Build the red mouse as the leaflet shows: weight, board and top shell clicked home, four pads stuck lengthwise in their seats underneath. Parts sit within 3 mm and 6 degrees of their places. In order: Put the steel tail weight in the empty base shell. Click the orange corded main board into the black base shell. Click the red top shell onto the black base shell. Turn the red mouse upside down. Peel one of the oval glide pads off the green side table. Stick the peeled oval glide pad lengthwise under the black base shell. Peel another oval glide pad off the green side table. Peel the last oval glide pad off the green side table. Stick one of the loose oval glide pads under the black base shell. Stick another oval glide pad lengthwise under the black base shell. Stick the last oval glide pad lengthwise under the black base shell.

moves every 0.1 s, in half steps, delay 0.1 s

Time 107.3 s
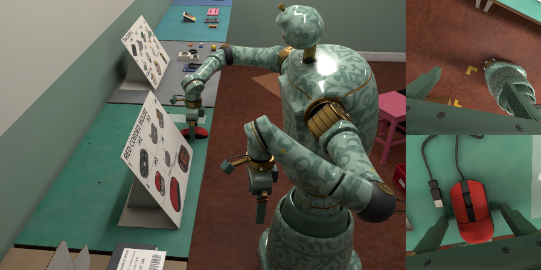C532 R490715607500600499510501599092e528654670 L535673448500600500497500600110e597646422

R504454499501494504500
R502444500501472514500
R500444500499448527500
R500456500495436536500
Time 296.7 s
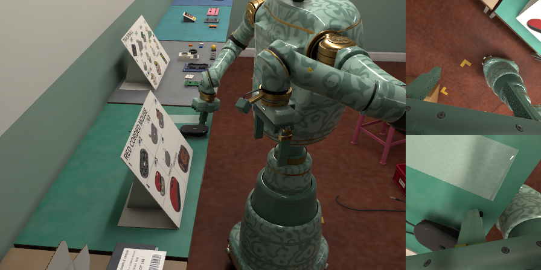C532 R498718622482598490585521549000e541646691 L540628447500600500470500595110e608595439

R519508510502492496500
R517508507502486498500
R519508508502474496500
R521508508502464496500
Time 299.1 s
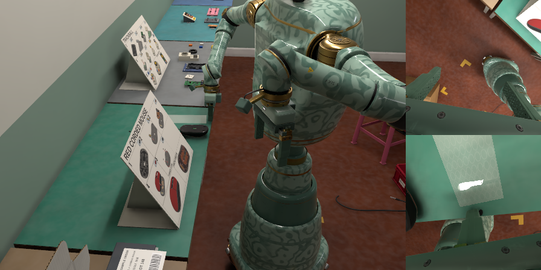C532 R508718636498598480512520597000e533622702 L540628446500600500470500595110e608595439

hold
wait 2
R503506516502522500500
R502506524502540500500
R504508526502530498500
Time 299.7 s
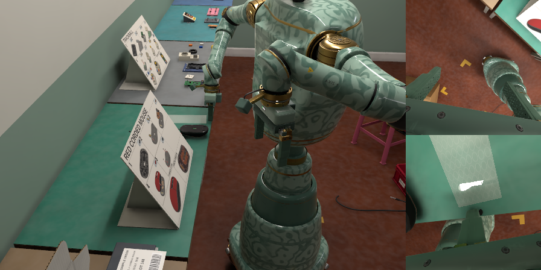C532 R508718637496598480518521596000e534621702 L540628446500600500470500595110e608595439

R506508527
R508506527
R510506529504498500500
R512506527504486500500
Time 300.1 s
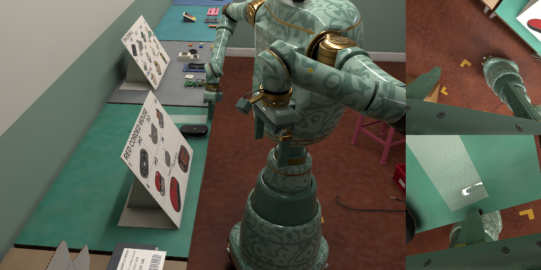C532 R509718641494598480531521593000e533617703 L540628446500600500470500595110e608595439

R512506527504474498500
R510506525504480498500
R508506525
R506506519
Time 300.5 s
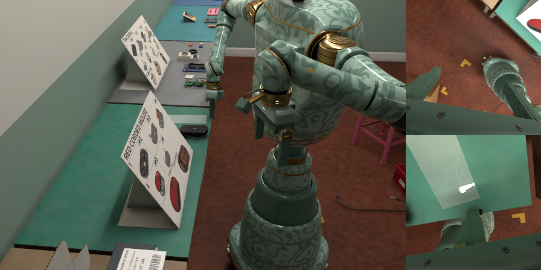C532 R510718645496598480519520596000e532613704 L540628446500600500470500595110e608595439

hold
hold
hold
R505506512
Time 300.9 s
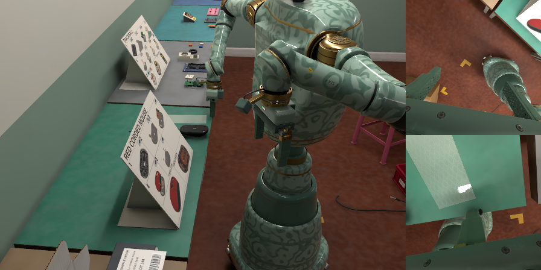C532 R510718646496598480519520596000e532612704 L540628446500600500470500595110e608595439

R505506514
R505508516
R505508516
hold
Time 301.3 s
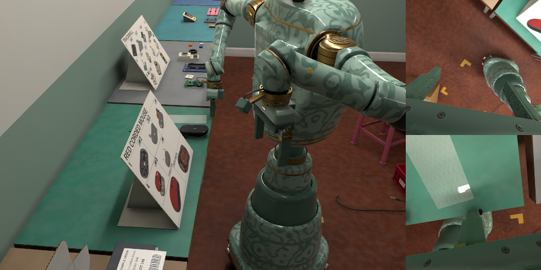C532 R510718647496598480519521596000e532611704 L540628446500600500470500595110e608595439

hold
hold
hold
hold
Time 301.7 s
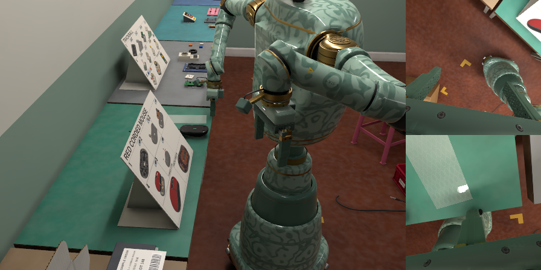C532 R511718647496598480519520596000e532611704 L540628446500600500470500595110e608595439

R505506514502506498500
R504506518502508498500
R504508518
R505508516504502498500
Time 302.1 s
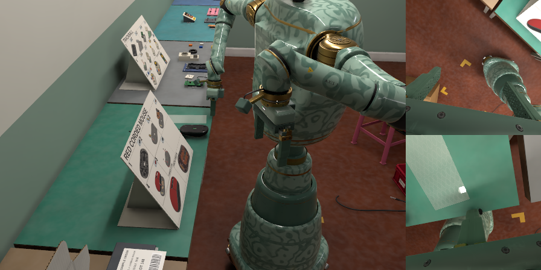C532 R511718648495598480522521595000e531610704 L540628447500600500470500595110e608595439

R505508516
hold
hold
hold
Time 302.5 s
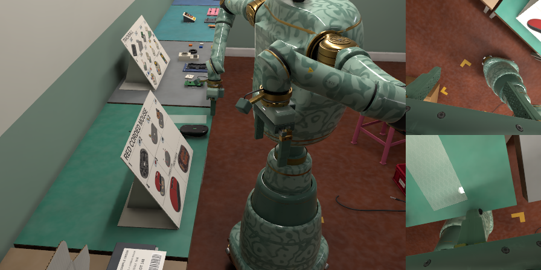C532 R511718649495598480523521595000e531609705 L540628446500600500470500595110e608595439

hold
hold
hold
R505506512504494498500
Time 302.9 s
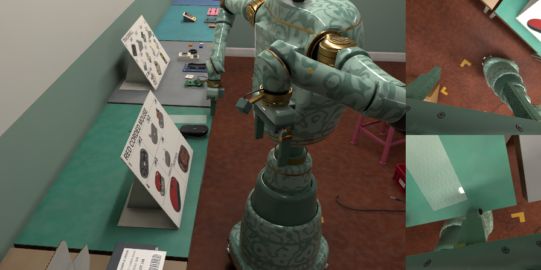C532 R511718649495598480523521595000e531609705 L540628446500600500470500595110e608595439

R505506514504490498500
R505508514502492500500
R505508516
hold
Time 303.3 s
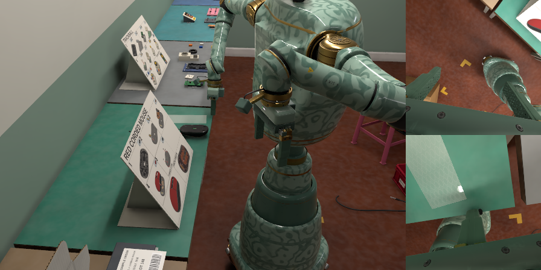C532 R511718650496598479518521596000e531608705 L540628446500600500470500595110e608595439

hold
R503508512504500498500
hold
hold
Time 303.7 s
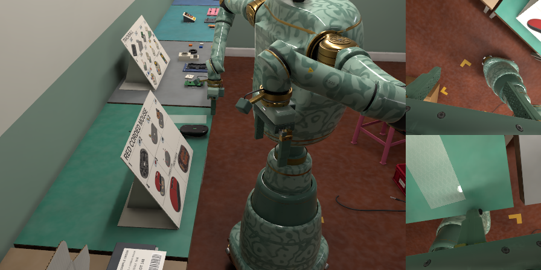C532 R511718650496598479518521596000e531608705 L540628446500600500470500595110e608595439

R503506506
R502504502
R502498500
R504494502506500499500
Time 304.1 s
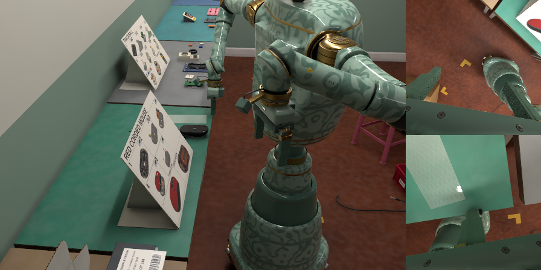C532 R511718650496598481518520596000e531608705 L540628447500600500470500595110e608595439

R515494511522494496500
R523498518537490495516
R517500513528492496500
hold
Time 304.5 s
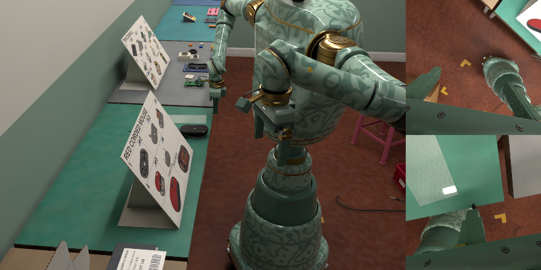C532 R515718652499600497514503599012e532611704 L540628447500600500470500595110e608595439

hold
R500500500
hold
hold
R500506500
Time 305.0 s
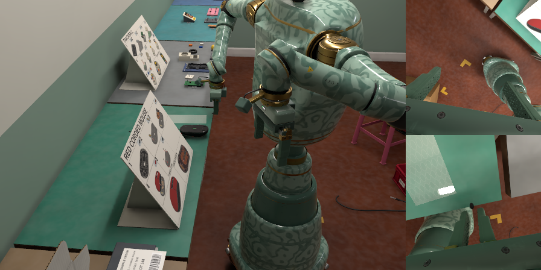C532 R515718653500600500513500599016e532613704 L540628447500600500470500595110e608595439

R498510500
hold
R498502502
R496500502
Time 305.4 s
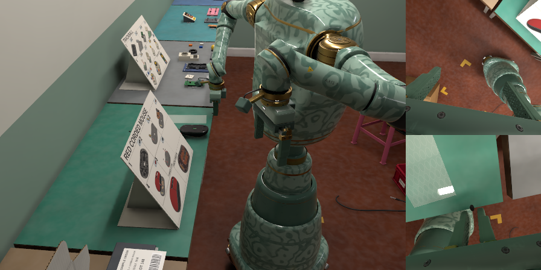C532 R515719653500600500513500599016e533615704 L540628447500600500470500595110e608595439

R494500501
R494500500
hold
hold
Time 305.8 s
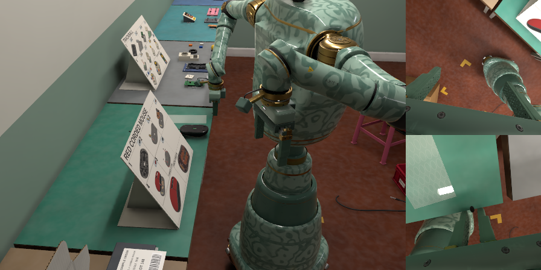C532 R514719653501600500513500599016e533615704 L540627447500600500470500595110e608595439

hold
R496500502500500502497
hold
R496500500500500500497
hold
